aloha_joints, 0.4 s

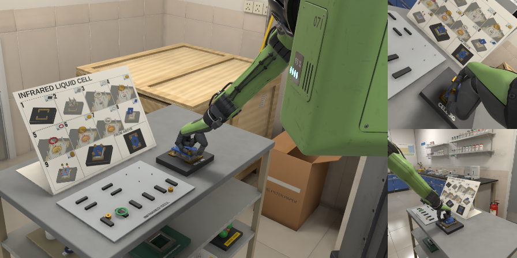R joints -47 62 63 7 85, 181 -647 46, 0 0 -100, 87 -50 0, 2, tips 18 34 106, 19 59 108, 7 44 69, -10 42 62. Torso joints 903. Base. Camera 320 457 658, -12 -90 -42, -99 10 7
[-0.824, 1.085, 1.102, 0.118, 1.489, 0.03, 0.018, 0.034, 0.106, 0.019, 0.059, 0.108, 0.007, 0.044, 0.069, -0.010, 0.042, 0.062, 0.903, 0.000, 0.000, 0.000]

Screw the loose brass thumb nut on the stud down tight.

[-0.824, 1.086, 1.102, 0.117, 1.490, 0.08, 0.013, 0.031, 0.106, 0.024, 0.062, 0.108, 0.007, 0.044, 0.069, -0.010, 0.042, 0.062, 0.903, 0.000, 0.000, 0.000]
